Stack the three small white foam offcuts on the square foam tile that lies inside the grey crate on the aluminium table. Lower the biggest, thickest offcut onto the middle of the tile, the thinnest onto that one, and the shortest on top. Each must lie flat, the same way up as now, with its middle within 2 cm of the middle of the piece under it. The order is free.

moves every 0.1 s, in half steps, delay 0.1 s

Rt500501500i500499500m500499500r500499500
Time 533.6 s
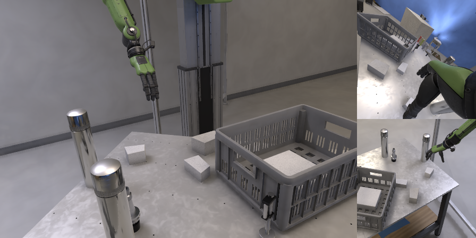C524 R472572478500600500543500410096t515488623i521606624m504606625r487607622e437467538

R511498500494500501500t500505501i500495501m500495500r500495500
R527494497486498504500i500494501
R544488496478498505500t500506501i500494501m500495500r500495500
R561484495473500508500m500495500r500495500
R574476494470502511500t500507501i500497500m500499500
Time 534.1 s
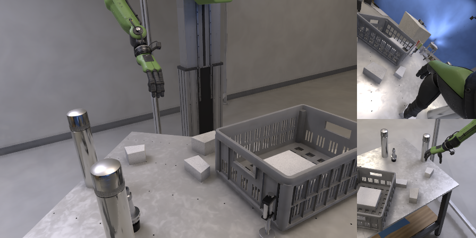C524 R479571477497599488544490411090t515495624i521598626m504600625r488600622e436472544

R582472493470504515500t500516501i500492501m500496500r500498500
R586468493474506516500t500504501i500498500m500498500
R588464492481508517500t500495499i500502499
R589462494490506517500
R590458496497504519500i500503500
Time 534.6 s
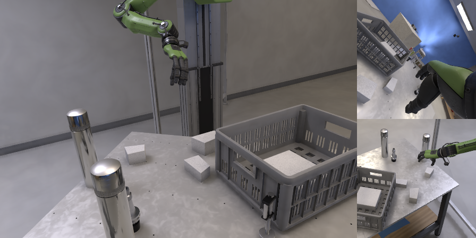C524 R501562475482593467542477412081t515500625i521595625m504597625r488598622e444505561

R586456497504500518500
R585456500510494518500
R575460502514490516500
R565466504515488513500
R551474506514488511500
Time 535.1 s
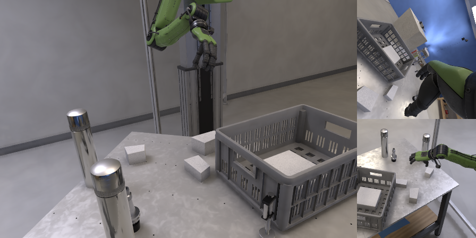C524 R523550474469591472548490413086t515497624i521597626m504597625r488598622e477533560

R537480506510488509500
R523486503506492504500
hold
hold
R500500500500500500500
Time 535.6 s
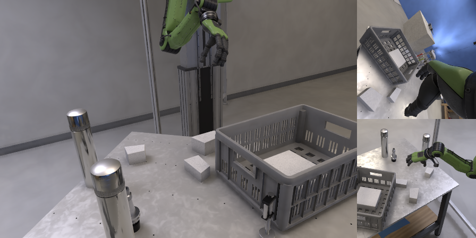C524 R530546475466591476554498416086t515497624i521597626m504597625r488598622e492538555

R500500500
R500502500
R500506500
R500514500e500514500
R500522500e501526497
R500532500e501536497
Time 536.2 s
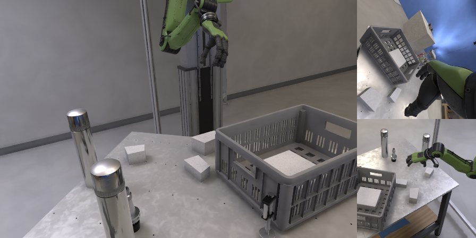C524 R530548475466591476554498416086t515497624i521597626m504597625r488598622e492539556

R500538500e500540500
R500546500e499542503
R500550500e500542504
R501548502e500542504
R501546502e501542502
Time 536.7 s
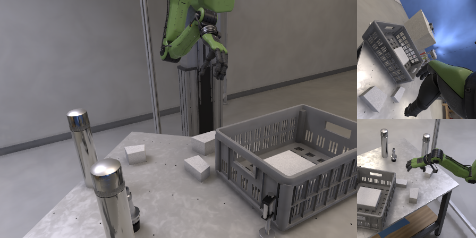C524 R529559475466591476555498416086t515497624i521597626m504597625r488598622e492550556

R502544499e500542500
R502542499e502542499
R501542502e500542500
R501544502e500542500
R500540500e502542499
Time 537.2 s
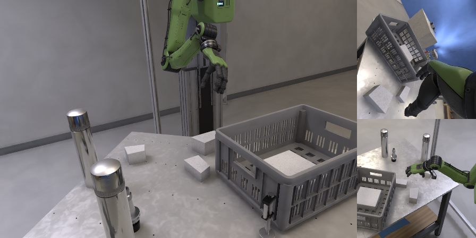C524 R530572475466591476555498416086t515497624i521597626m504597625r488598622e492562556

R500540500e502542499
R500544500e500542500
R500544500e501542502
R500540500e502542499
R503544501e502542499
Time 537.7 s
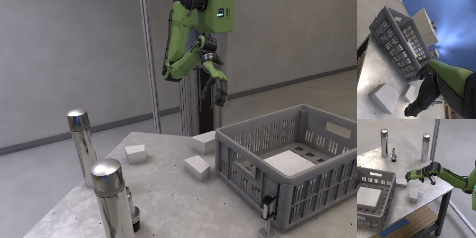C524 R529583475466591476555498416086t515497624i521597626m504597625r488598622e492574556

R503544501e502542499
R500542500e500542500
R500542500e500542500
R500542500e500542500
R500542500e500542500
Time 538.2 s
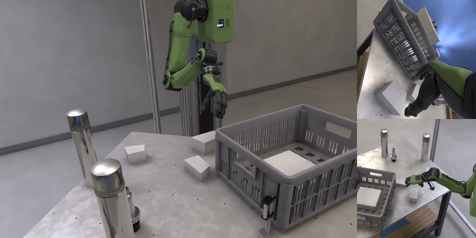C524 R529595475466591476555498416086t515497624i521597626m504597625r488598622e492586556

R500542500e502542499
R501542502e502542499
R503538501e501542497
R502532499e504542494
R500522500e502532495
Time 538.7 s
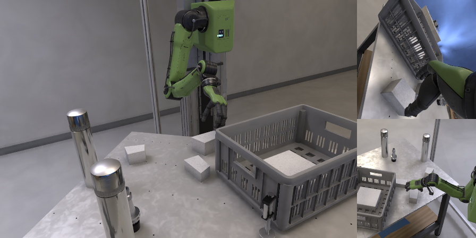C524 R530607475466591476555498416086t515497624i521597626m504597625r488598622e492598556

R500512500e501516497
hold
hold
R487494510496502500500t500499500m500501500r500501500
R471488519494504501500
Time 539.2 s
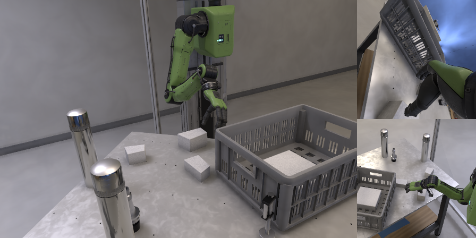C524 R530610475466591476554498416086t515497624i521597626m504597625r488598622e492602555

R459494527498506505500
R452506530502504510500
R457510526503502512500
R467510519504502509500
R482506510502502505500
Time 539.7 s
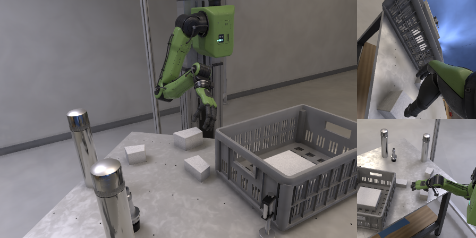C524 R519609482460588476552500414087t515496624i521597626m504598625r488598622e479598560

R495502502
hold
hold
R488514503501500502500t500503501m500499500r500498500
R475528507502500504500t500508501i500497500m500498500
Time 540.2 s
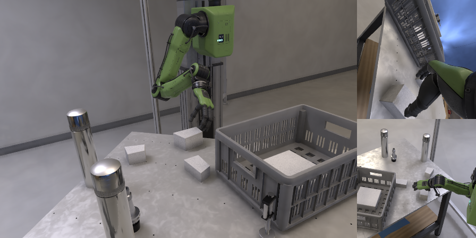C524 R516610483457587477551502414087t515496624i521597626m504598625r488598622e476597560

R468536507500500504500t500502500i500501500m500499500
R469538505t500504500i500498500m500499500
R477536501t500497499i500500499
R484534498499500498500i500499500
R488526497498500496500
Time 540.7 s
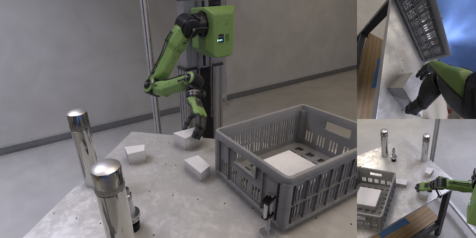C524 R509620484456587477551503414081t515500625i521595625m504596625r488597622e467592565

R492520497t500504500i500495500m500496500r500496500
R496512500499500498500t500513500i500489500m500488500r500488500
R498506501i500489500m500488500r500488500
R500504500t500504500i500499500m500499500r500494500
Rt500507500i500497500m500499500r500496500
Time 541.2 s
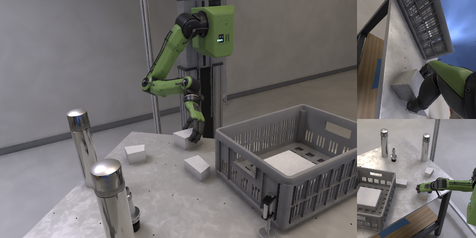C524 R507624484457587477551502414063t515508624i521586626m504586625r488586622e464591567

R500500500t501511500i500495500m500498500r500498500
Rt501511500
Rt500512499i500494499m500496499
Ri500493499
R502496499t500511499i500493500m500496500r500498500
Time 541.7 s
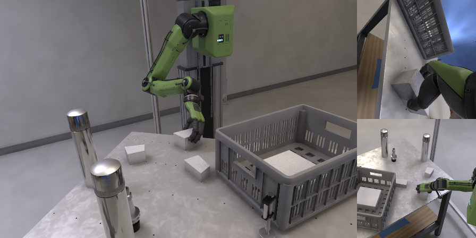C524 R507624484457587477551502414058t515512624i521584625m504585625r487585622e464591567

R503480497502504504500m500496500r500497500
R508460492502506505500t500508499i500495500m500497500
R519440479501506506500t500505500i500497500m500498500r500499500
R530428463499506503500t500503500i500498500m500499500
R537424451498506501500t500502500i500499500
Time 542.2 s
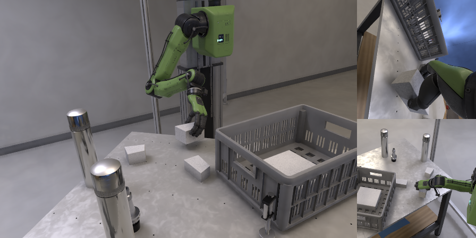C524 R510614481453586479547504412055t515513624i521583625m504584625r487584622e469593562

R541422445497502499500t500501500
R543422444497498497500t499500500i499500500m500501500
R542424447497496499500
R541422445497492499500
R543426444496490500500t500502500i501498500m500498500
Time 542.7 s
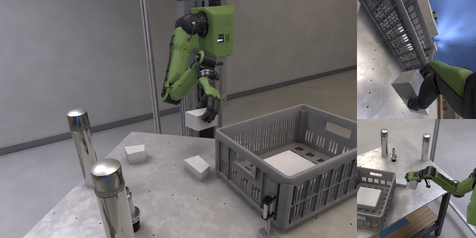C524 R521593466455586477548502412057t514512624i520583625m504584625r487584622e490596540

R546430445497488499500t500504500
R551434443500486500500t500505500i500497500
R558444438500484500500t500504500i500498500
R563456433500482500500t500502500
R569470433500480500500i500499500
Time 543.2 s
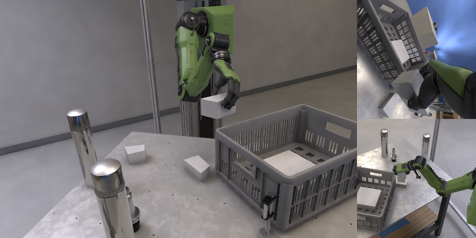C524 R536575449459586471559501419056t515513625i521583626m504583625r487584622e510587521

R573482433499480498500t500501500
R578498433499480498500
R579510437500480500500
R579524441500480500500
R579538446500482500500
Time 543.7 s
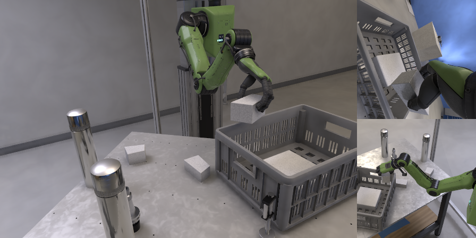C524 R556573430465587465573502432056t514512625i521583626m504583625r487584622e528577512

R579550450499482498500
R576558458497484499500
R568566466497486499500t501501500
R560570474497488499500
R548566481497490499500
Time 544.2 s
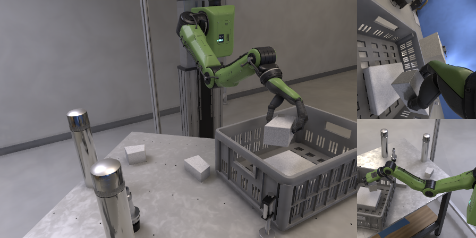C524 R576588418470587460583502444056t515512625i521583626m504583625r487584622e539570510

R535560485498494501500t500502500
R522550490498496501500t499503500
R514538496500498500500
R506524499
hold
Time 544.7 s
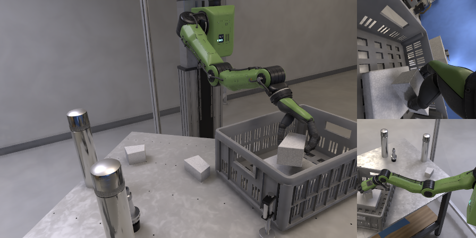C524 R583602415472586458585502448056t515512625i521583626m504583625r487584622e543567510

Rt500502500
hold
R501502502t500501500
R498514501t500502500
R497526499502502499500t501503500
R496530500504504498500t501504500
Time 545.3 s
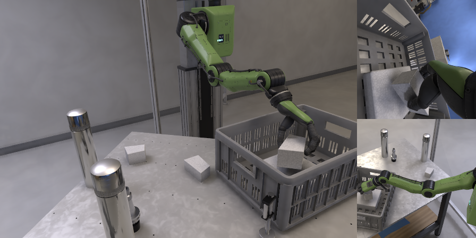C524 R583604415472587458585502448056t515512625i521583626m504583625r487584622e543568510

R497524499501504497500i500498500
R498518501501502497500
R500512500t500502500i500499500
R500508500t500501500
Rt500499500i500501500m500501500r500501500
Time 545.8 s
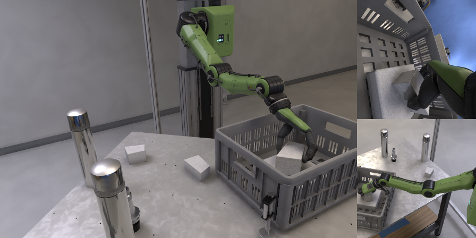C524 R582609415472588460584502446056t515512625i521583626m504583625r487584622e542568510

Rt500498500i500503500m500503500r500503500
R500502500t500496500i500504500m500504500r500504500
Rt500495500i500505500m500505500r500505500
Rt500488500i500511500m500510500r500510500
Ri500509500
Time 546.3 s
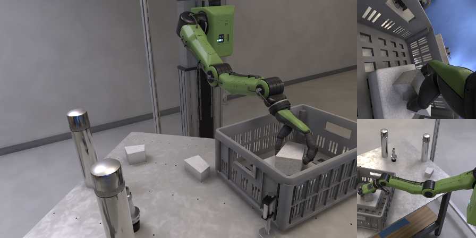C524 R582610415472588460584502446066t515507625i521588626m504588625r487589622e542568510

Rt500495500i500502500m500502500r500502500
Rt500496500i500502500m500503500r500503500
Rt500499500i500501500m500501500r500501500
R500490500500504496500
R499476498502510490500
R497464499503516486500
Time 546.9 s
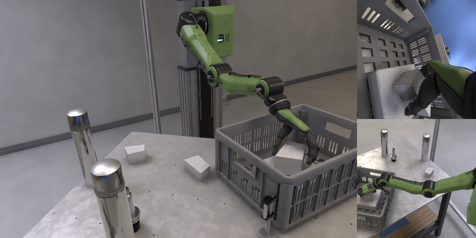C524 R582609415473588461583501445083t515498625i521596626m504596626r487596622e542569510

R494452501502522480500
R486450502503526477500
R477450501506528478500t500499500
R465452504508530479500t501500500r500498500
R455456507509530481500t500505501i500497501m500498500
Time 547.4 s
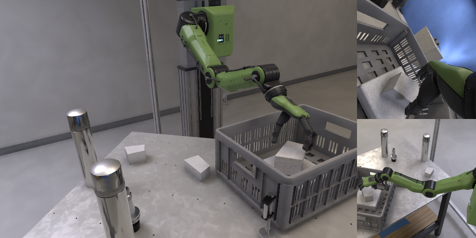C524 R580597415482593468569489428083t515498625i521596626m504596626r487596622e540570510

R449460507510530483500t500499500i500501500m500499500
R442460508509532485500t500503500i500498500m500499500
R439464511509532485500t500507500i500496500m500498500
R434468514507532486500t500510501i500495501
R431472517508532488500t500498499i500500499m500499500
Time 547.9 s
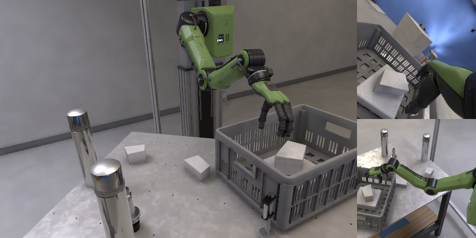C524 R566586418491598480542486410076t515502625i521593626m504594625r487594622e532572509

R431474517508534488500t500498500i500501500m500499500
R430478520506534489500t500494499i500503499m500501500
R428484520504534489500
R429490522504534489500
R432496523505534491500
